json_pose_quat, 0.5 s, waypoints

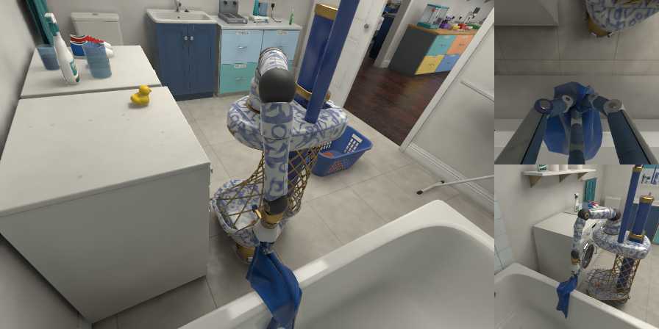R 242 398 587, 0 -1 -100, -87 50 0, 5, tips 0 -6 147, 7 9 146, -11 6 147. Camera 587 747 1388, -41 -63 -66, -88 45 12
{"arm": {"position": [0.242, 0.398, 0.587], "rotation": [0.002, 0.502, -0.865, 0.004], "gripper": 0.005, "thumb": [0.000, -0.006, 0.147], "index": [0.007, 0.009, 0.146], "middle": [-0.011, 0.006, 0.147]}}

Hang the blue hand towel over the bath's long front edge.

{"arm": {"position": [0.242, 0.390, 0.485], "rotation": [-0.012, 0.502, -0.865, -0.010], "gripper": 0.041, "thumb": [0.000, 0.025, 0.123], "index": [-0.026, -0.015, 0.112], "middle": [0.027, -0.015, 0.112]}}
